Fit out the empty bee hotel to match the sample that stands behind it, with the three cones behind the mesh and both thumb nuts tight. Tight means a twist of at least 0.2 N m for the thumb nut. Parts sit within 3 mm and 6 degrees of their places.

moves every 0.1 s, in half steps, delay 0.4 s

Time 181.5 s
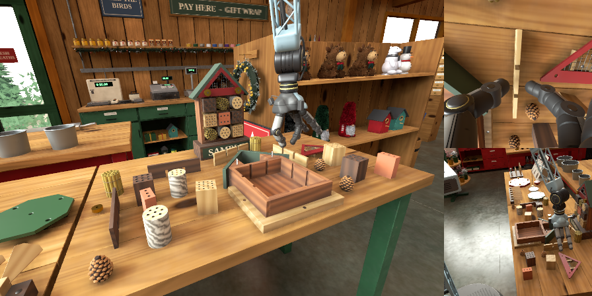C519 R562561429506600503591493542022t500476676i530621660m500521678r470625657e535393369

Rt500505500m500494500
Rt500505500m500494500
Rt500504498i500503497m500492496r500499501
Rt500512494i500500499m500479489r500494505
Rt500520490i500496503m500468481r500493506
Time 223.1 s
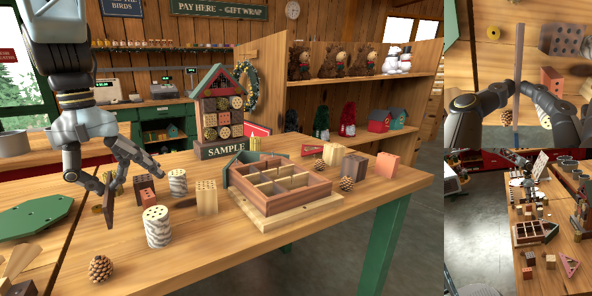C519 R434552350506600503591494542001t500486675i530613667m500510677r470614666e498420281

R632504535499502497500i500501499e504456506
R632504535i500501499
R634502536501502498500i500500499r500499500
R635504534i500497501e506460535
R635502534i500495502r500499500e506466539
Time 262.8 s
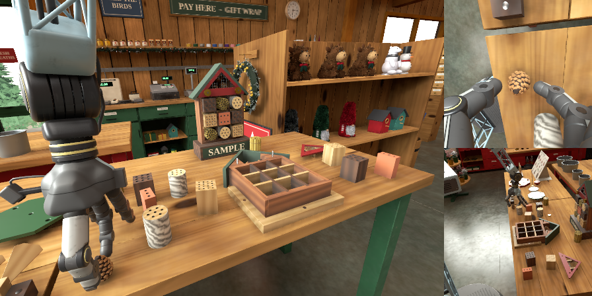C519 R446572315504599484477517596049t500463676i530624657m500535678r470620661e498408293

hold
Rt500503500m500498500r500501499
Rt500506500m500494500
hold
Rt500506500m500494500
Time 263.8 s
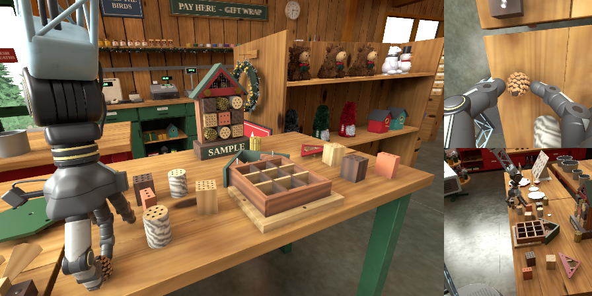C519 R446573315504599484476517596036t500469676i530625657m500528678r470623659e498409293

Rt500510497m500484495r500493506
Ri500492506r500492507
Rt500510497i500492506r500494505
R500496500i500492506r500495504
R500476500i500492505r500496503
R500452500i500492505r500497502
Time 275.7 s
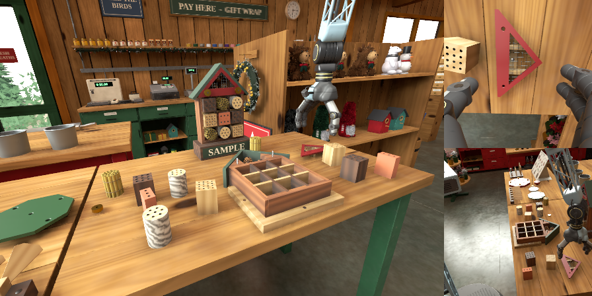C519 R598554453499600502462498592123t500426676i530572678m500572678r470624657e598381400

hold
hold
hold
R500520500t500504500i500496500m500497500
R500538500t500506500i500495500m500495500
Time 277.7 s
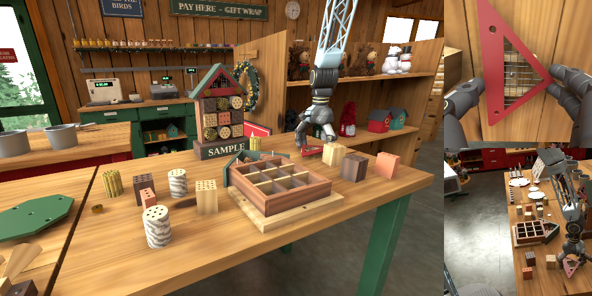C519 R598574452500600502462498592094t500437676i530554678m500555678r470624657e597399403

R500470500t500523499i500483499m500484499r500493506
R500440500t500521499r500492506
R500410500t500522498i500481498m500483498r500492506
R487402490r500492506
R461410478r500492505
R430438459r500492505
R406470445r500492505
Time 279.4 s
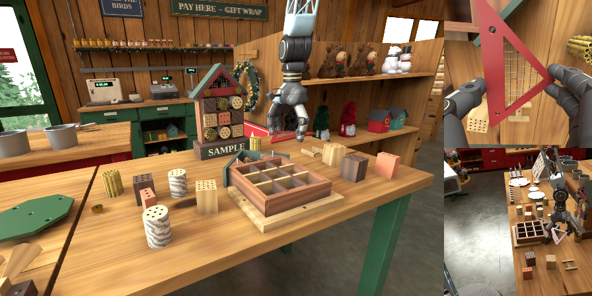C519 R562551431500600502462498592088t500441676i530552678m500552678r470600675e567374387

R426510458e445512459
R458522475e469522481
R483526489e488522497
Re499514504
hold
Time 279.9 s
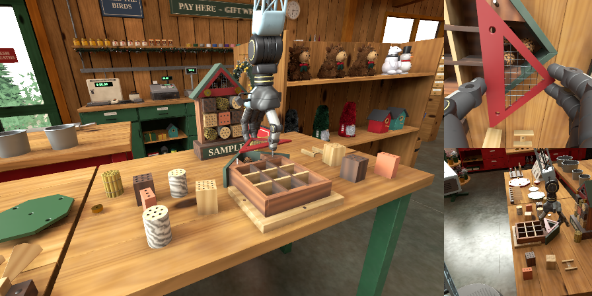C519 R533552413500600502463498593088t500441676i530552678m500552678r470599675e545375373

hold
hold
hold
hold
hold
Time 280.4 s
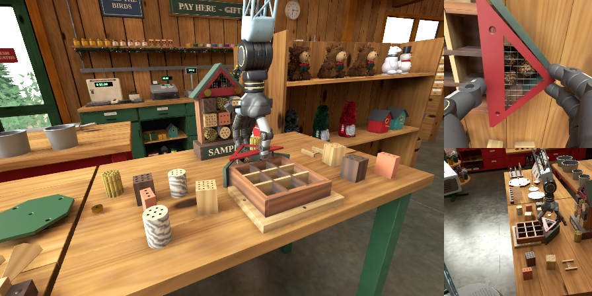C519 R527556410500600502463498593088t500441676i530552678m500552678r470599675e541379370

R502500501
hold
hold
hold
R501502503499502502500
R502504505499504504500
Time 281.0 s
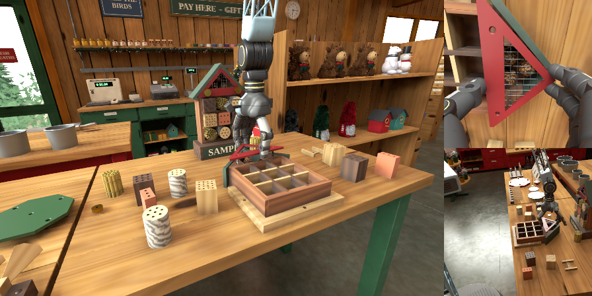C519 R527556410500600502463498593088t500441676i530552678m500552678r470599675e541378370

R504506506
R503504503499502502500
R498506499
R498508499
R500510500502502501500
R502508501504502501500
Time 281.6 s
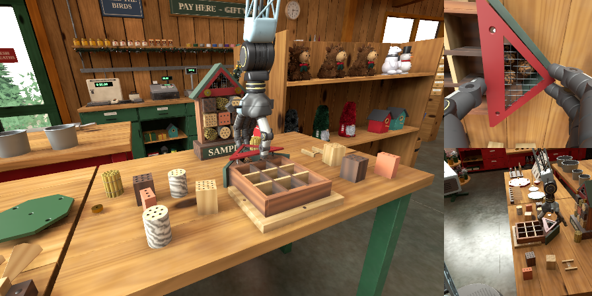C519 R527557411499600501465498593088t500441676i530552678m500552678r470599675e543379372

R501506498506500502500
R501504498506500502500
R501504498504500501500
hold
hold
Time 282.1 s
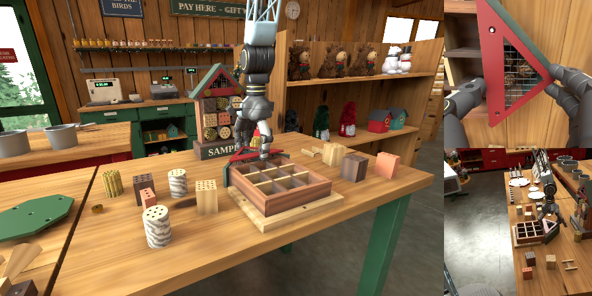C519 R527559411498600502466497594088t500441676i530552678m500552678r470599675e543381373

hold
R500498500t500517499i500486499m500488499
R500496500t500506500i500495500m500496500
Rt500499500i500501500m500501500
hold
Rt500499500
R500496500i500501500m500501500
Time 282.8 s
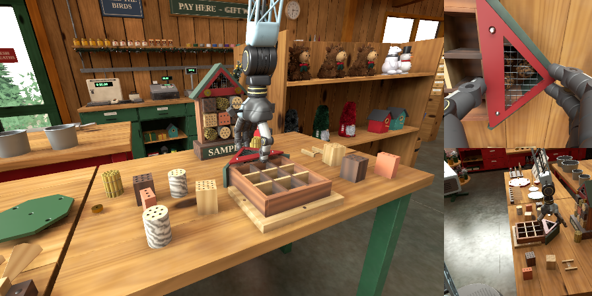C519 R527560411497600505466494594088t500441676i530552678m500552678r470599675e544381374

R500476500t500498500i500503500m500503500
R500456500t500494500i500509500m500509500r500508495
R500444500t500489500i500514500m500514500r500514491
R503450499r500519487
R500470500t500495500r500515489
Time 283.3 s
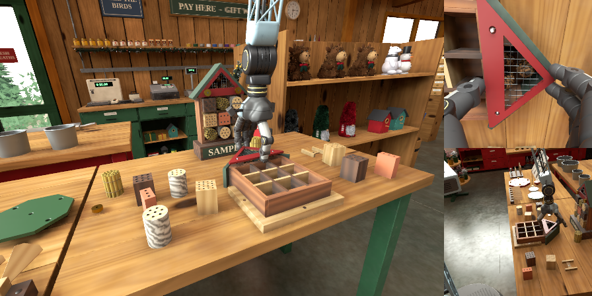C519 R527559411497600505466494594092t500438676i530554678m500554678r470599675e544380373

R500490500t500499500i500502500m500502500r500511491
Rt500501500r500507494
hold
hold
R503500499
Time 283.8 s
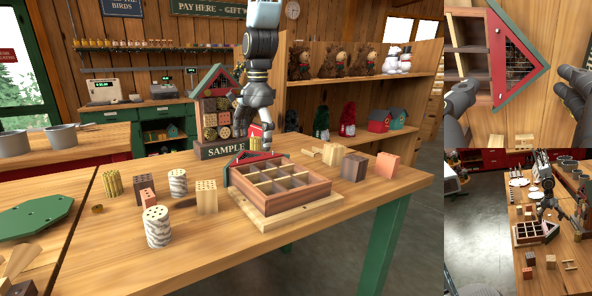C519 R527549411497600505466494594116t500428676i530568678m500568678r470617663e545370371

R505500498 B502500501
R510500496 B504500503
R513500494 B506500506
R517500494500502500500 B508500507
R525498493 B510500509
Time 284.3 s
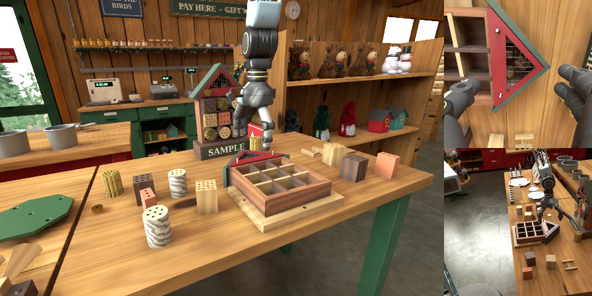C519 R528549411497600505466494594115t500430676i530568678m500568678r470624657e545370370

R531500493500502500500 B512500510
R535502493500504500500 B513500511
R540500493 B515500512
R543500492500504500500 B516500513
R544500494500504500500 B517500514
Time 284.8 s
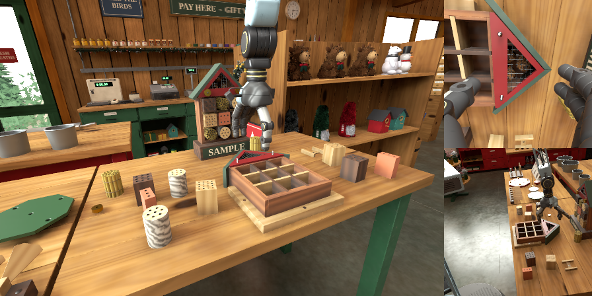C519 R526548409497600505464494593115t500430676i530568678m500568678r470624657e543369373

R548500496498506499500 B517500514
R550500497 B517500515
R553500497500506500500 B517500515
R553500497500506500500 B517500515
R550500498500506500500 B517500514
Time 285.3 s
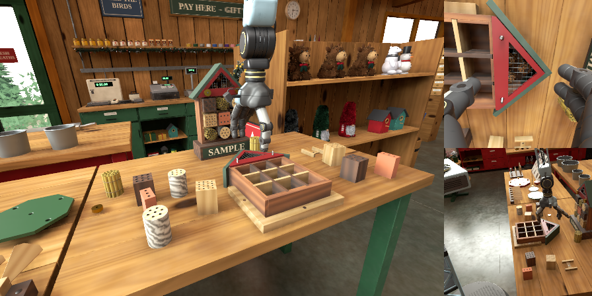C519 R525549408497600505463494593115t500430676i530568678m500568678r470624657e540367379

R548500498500506500500 B516500513
R548500499500506500500 B515500512
R545500502 B513500511
R540500502498504499500 B511500510
R533500503498504499500 B509500508
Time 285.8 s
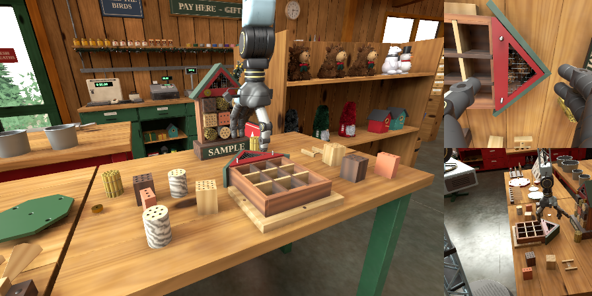C519 R525549409497600505463494593115t500430676i530568678m500568678r470624657e538365387

R529498503500504500500 B508500506
R526500503500504500500 B506500504
R519500504500504500500 B504500503
R511500504
R507498504500502500500
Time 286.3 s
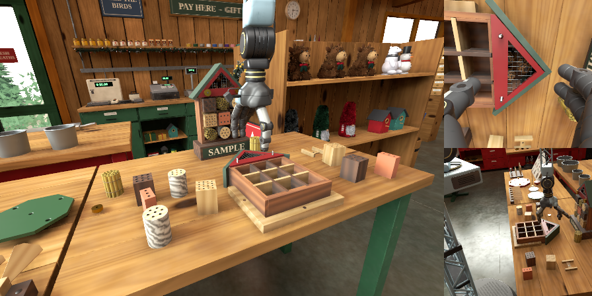C519 R526549409497600505464494593115t500430676i530568678m500568678r470624657e537364393

R507500504
hold
hold
hold
hold
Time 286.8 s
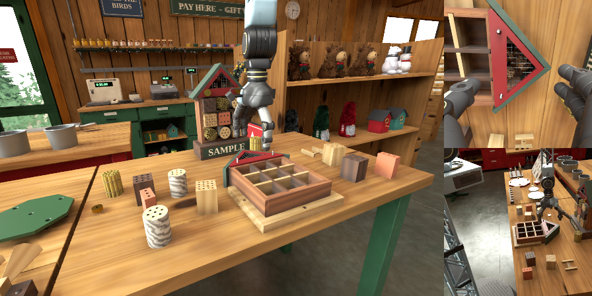C519 R527548410497600505465494594115t500430676i530568678m500568678r470624657e538364395

Rt500498500i500504500m500501500
Rt500492502i500516498m500507501
Rt500488502i500533493m500515501
Rt500485501i500544484m500519500
Rt500486499i500533485m500514499
Ri500519489
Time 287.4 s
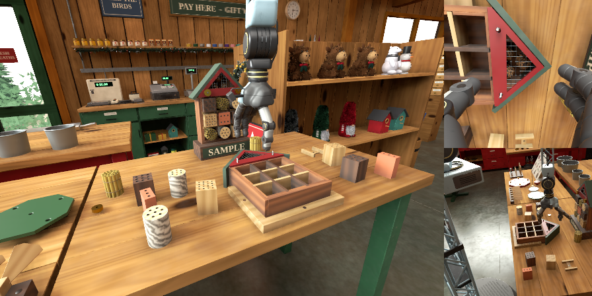C519 R528549411497600505465494594116t500429676i530569678m500568678r470624657e539364395

Rt500494499i500508494
Rt500497499i500506495
Rt500499499i500505496m500499500
Rt500504500i500504497m500495500
Rt500507500m500492500
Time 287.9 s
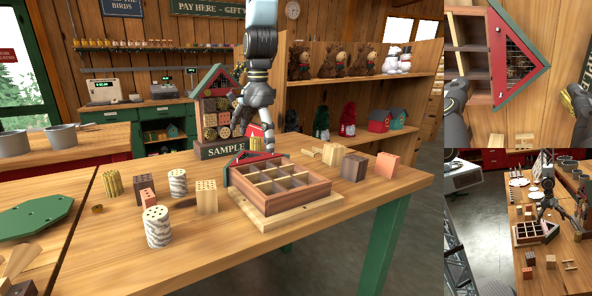C519 R528549411497600505466494594152t500412677i530615664m500590678r470624657e539364395

Rt500509500m500491500
Rt500510500m500491500
Rt500510500m500490500
Rt500508500m500490500
Rt500506500m500489500
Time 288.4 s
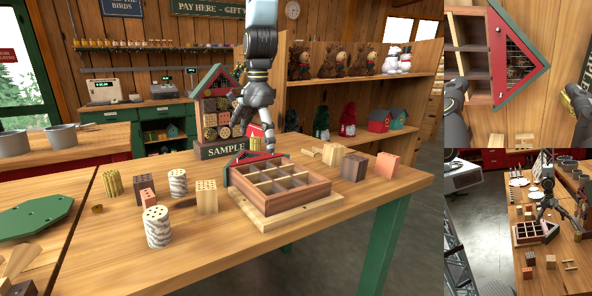C519 R528549411497600505466494594150t500412676i530625657m500585678r470624657e539364395

Rt500506499m500489500
Rt500506499m500489500
Rt500507499m500489500
Rt500508500m500489500
Rt500509500m500489500
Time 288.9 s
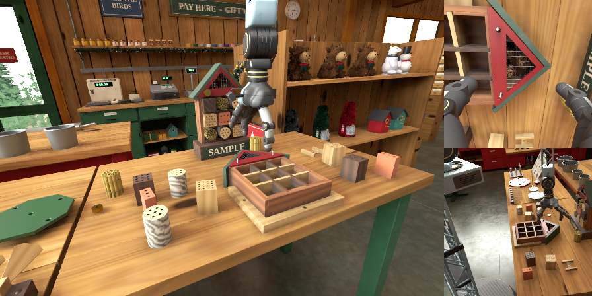C519 R528549411497600505465494594121t500425677i530625657m500569678r470624657e539364395

Rt500509500m500488500
Rt500509500m500488500
Rt500509500m500488500
Rt500509500m500489500
Rt500509500m500495500
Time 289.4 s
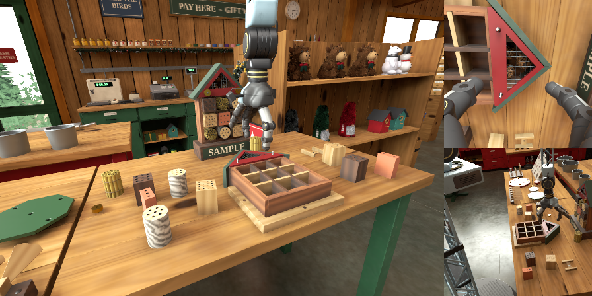C519 R528549411497600505465494594094t500435676i530625657m500552678r470624657e539364395

Rt500510500m500495500
Rt500511500
Rt500512500m500498500
Rt500503500m500498500
Rt500504499i500498502m500491498r500498502
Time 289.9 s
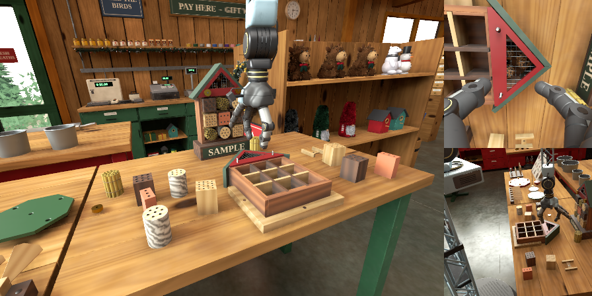C519 R528549411497600505466494594065t500447676i530625657m500536678r470624657e539364395

Rt500502500i500500501m500500499r500501500
Rt500505500m500502500
Rt500505500
Rt500504499i500499501m500494499r500499501
R489500498500494500500t500509498i500496503m500483496r500496503
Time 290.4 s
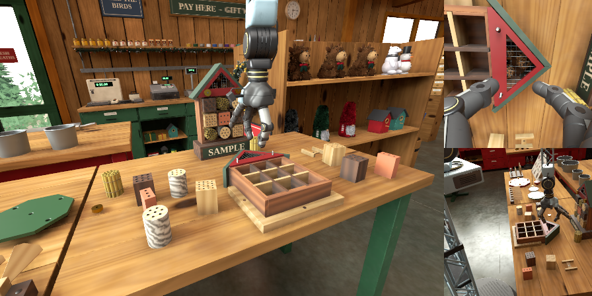C519 R528549411497600505465494594050t500458676i530624657m500531678r470624657e539364395

R474500496500482500500t500501500i500501499m500502500r500501499
R451500492499466497500m500508502
R431502487500452496500
R411502485500442496500
R404502485500436496500
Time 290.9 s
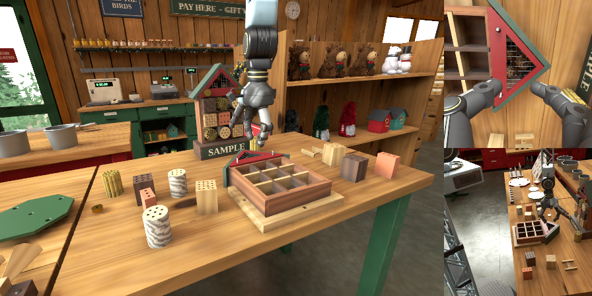C519 R527549411497600505464494593037t500465675i530622659m500526676r470623659e539364395

R401500486500434496500
R401502483499432497500
R400500485499432497500
R400502485499432497500
R400502485499432497500
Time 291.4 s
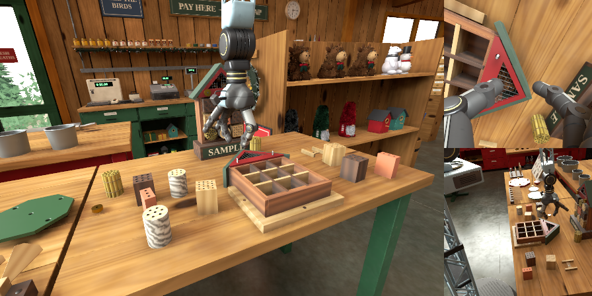C519 R510549408498600503429496571045t500465676i530624657m500533678r470624657e524366386

R401502483499432497500
R406500486498436499500
R414500488498442499500
R436508490500458500500
R459518494499474502500
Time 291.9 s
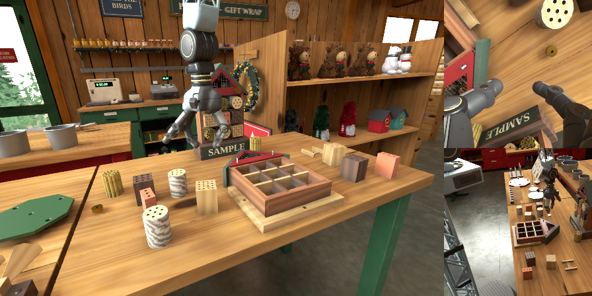C519 R485550404500600501402499518045t500465676i530624657m500533678r470625657e512371376

R483520497499488502500
R497512501
hold
hold
hold
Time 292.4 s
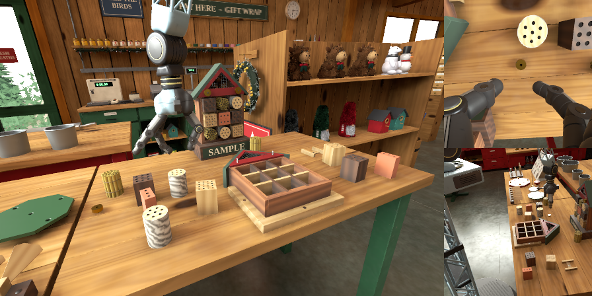C519 R466551401501600500403501474045t500465676i530624657m500533678r470625657e507377373

R500518500t500501500m500498500
R499540497t500502500m500496499
R500566493500502500500t500508499i500497503m500487497r500497503
R500580493t500502500i500500499m500499500r500500499
R500580496t500505499i500499501m500493499r500499501
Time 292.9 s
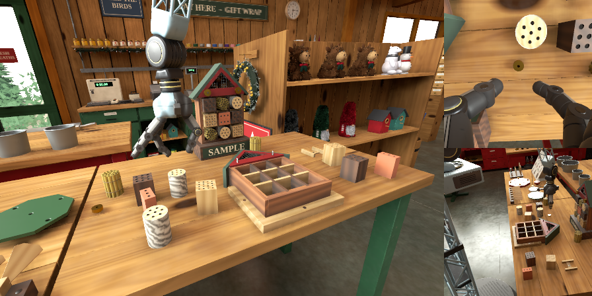C519 R465553401500600500404500472045t500465676i530624657m500533678r470625657e507379374

R501570498t500498501i500502498m500505502r500502498
R501550498m500504501
R501534498
R500516500t500499500i500503497r500503498
R500506500
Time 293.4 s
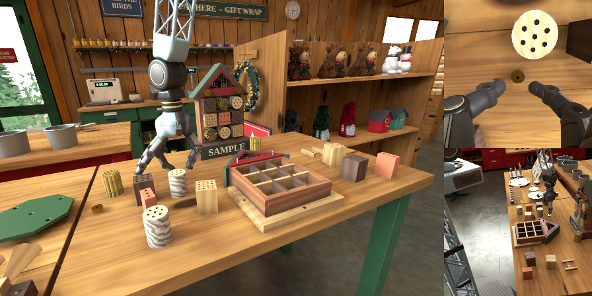C519 R465568400500600500404500473034t500469675i530623658m500527677r470623658e504393375

Rr500502498
hold
hold
Rt500503500i500503498m500497500
Rt500504500m500496500
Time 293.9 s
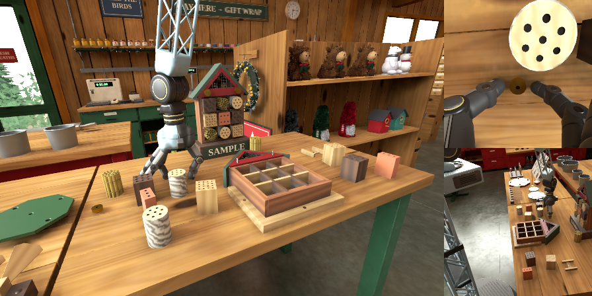C519 R465576400500600500404500473039t500468676i530622660m500530678r470624658e503400375

hold
Rt500504500m500496500
Rt500505500m500496500
Rm500496500
Rt500505500m500496500
Rt500505500m500496500
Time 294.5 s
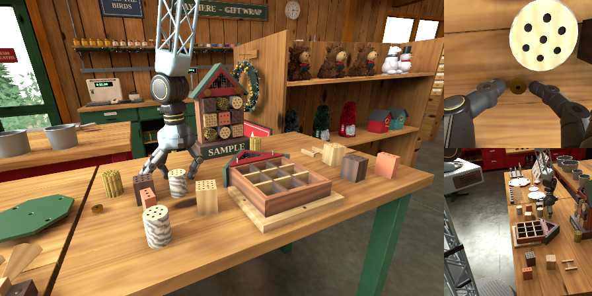C519 R465576400500600500404500473035t500469676i530624658m500527678r470625657e503400375

Rt500505500m500496500
Rt500505500m500495500
Rt500503499m500497499
Rt500507497i500495504m500489496r500495504
Rt500513495i500493506m500482492r500493506
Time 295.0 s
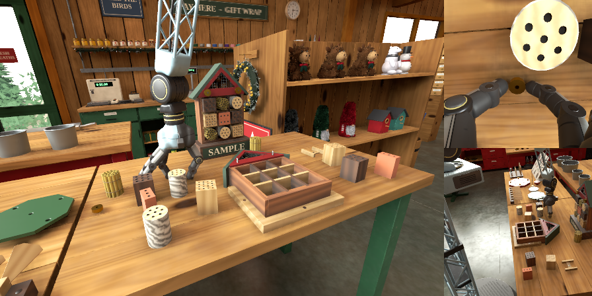C519 R465576400500600500404501473026t500472676i530625657m500522678r470625657e503400375

Rt500514495i500492506m500481492r500493506
R498492499i500492506r500492506
R498470499i500492506r500492506
R500436500i500492505r500492506
R501404498i500492505r500492505
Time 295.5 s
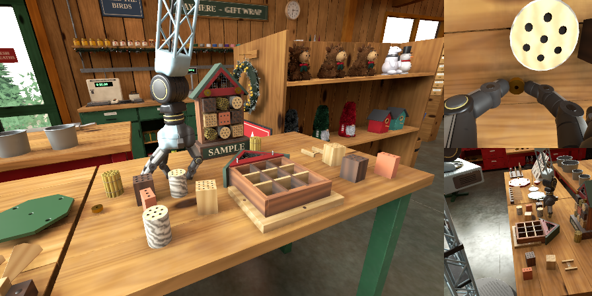C519 R465576400500600500404500473021t500474675i530620661m500519677r470620661e503400375

R511388497500494500500i500492505r500492505
R527390497500480500500i500492505r500492505
R556418496499462497500i500492505r500492504
R584460496499442497500i500491504
R600494492499430497500
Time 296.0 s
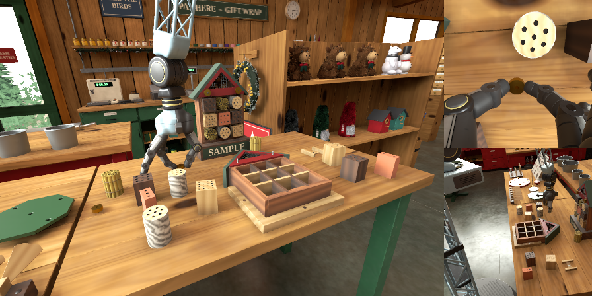C519 R465562399499600500404499473020t500475675i530607669m500519677r470608670e505389375

R605508492498428499500i500496502r500495502
R605506492498428499500
R606506490498428499500
R601506490500430500500
R593506492500434500500
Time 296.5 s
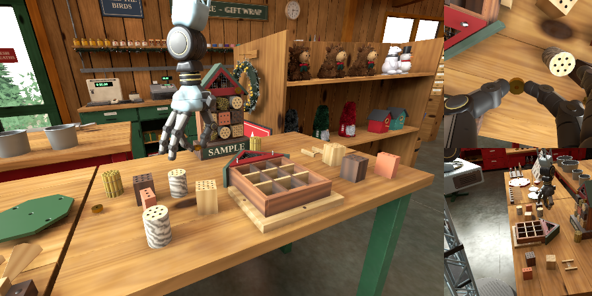C519 R483549398500600501424500435020t500475675i530595676m500519677r470598675e515370379

R573510494499448497500
R544522496499468497500
R522524499500486500500
R507516500500496500500
hold
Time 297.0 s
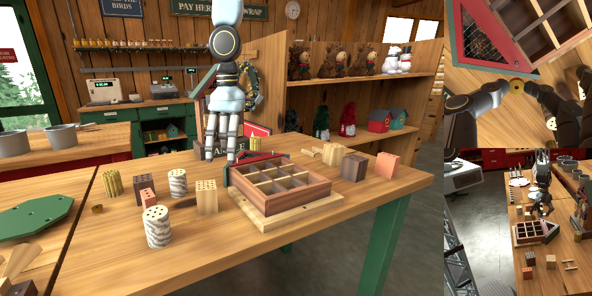C519 R507550396499600500476500403020t500475675i530595676m500519677r470595676e525367386

hold
hold
hold
hold
R499500497
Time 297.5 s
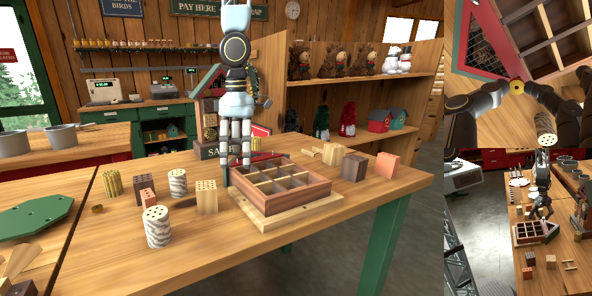C519 R512554396500600500486500401020t500475675i530595676m500519677r470595676e525370388

R499504495
R497504493
R498504496
R498504499
R500508500
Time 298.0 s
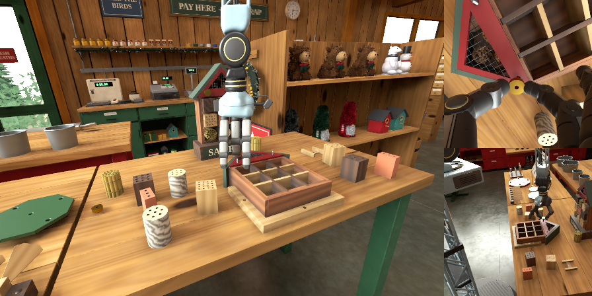C519 R512554395500600500485500401020t500475675i530595676m500519677r470595676e524370387

R500510500
R500512500
R500512500
R500512500
hold
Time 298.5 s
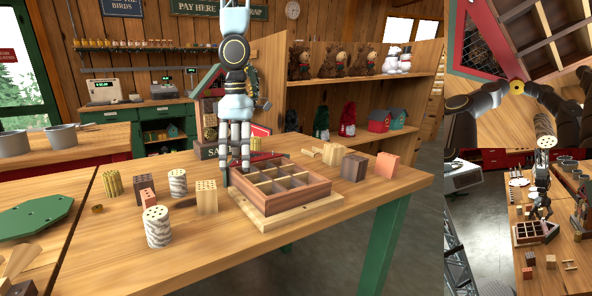C519 R511556395500600500485500401020t500475675i530595676m500519677r470595676e523371387

hold
hold
hold
R498502499500546500500
R498502499500590500500
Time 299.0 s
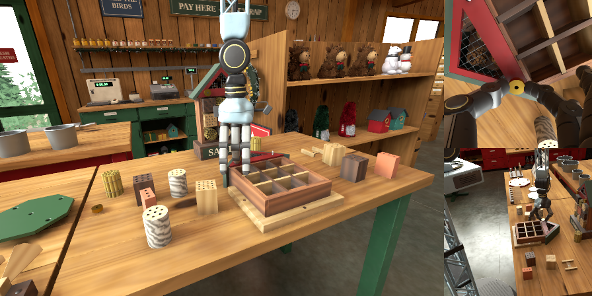C519 R511558395500600500485500401020t500475675i530595676m500518677r470595676e522373387

R497502501500616500500
R497502501500618500500
R497502501500618500500
R500502500500618500500
R500502500500618500500
R500502500500618500500
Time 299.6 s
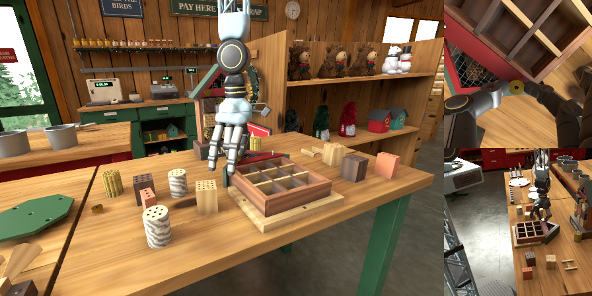C519 R511558395500600500440500420020t500475675i530595676m500518677r470595676e521374386

R500502500500618500500
R500502500500618500500
R500502500499616502500
R500502500499616502500
R501502498500618500500
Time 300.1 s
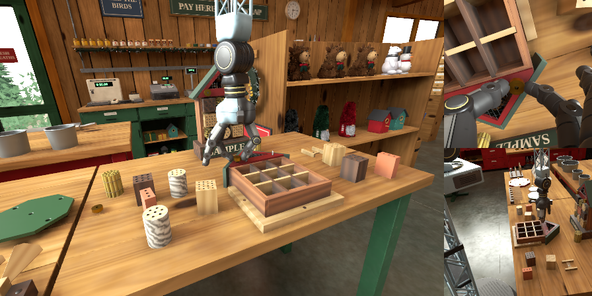C519 R511558395500600500400500499020t500475675i530595676m500518677r470595676e520374385

R501502498500618500500
R501502498500618500500
R501502498499618502500
R499502497499618502500
R499502497500618500500
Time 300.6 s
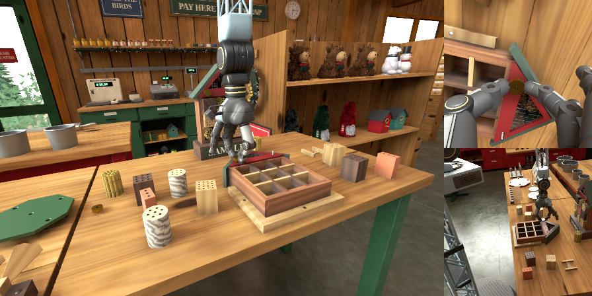C519 R511558396500600500456500590020t500475675i530595676m500518677r470595676e519374385

R499502497500618500500e483504485
R499502497500616500500
R499502497499614502500
R498502496499610502500e467506469
R498502496500602500500
